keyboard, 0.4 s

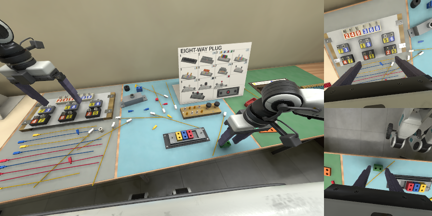R 279 437 186, 0 100 0, -99 0 -13, 54. L -432 337 322, 0 100 0, 100 0 10, 128. Base. Head -6 50. Camera 484, 0 76 65, 100 0 0

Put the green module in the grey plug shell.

R> f3
